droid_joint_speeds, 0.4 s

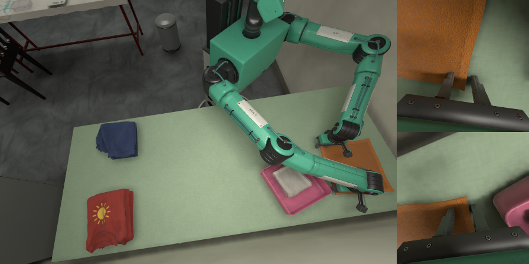R joints 92 12 -108 45 -75 74 74, 797 -127 14, 5 5 -100, -67 -74 -7, 35. L joints 98 12 -112 83 97 -73 26, 627 10 14, 5 5 -100, -67 -74 -7, 35. Torso joints 480. Base. Camera 450 -642 947, -34 23 -91, 68 73 -6

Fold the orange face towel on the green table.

[-0.01, 0.01, 0.02, 0.00, 0.01, -0.04, -0.01, 0.76, 0.01, -0.02, -0.02, -0.01, -0.03, -0.02, 0.02, 0.76, 0.000, 0.000, 0.000, 0.000]
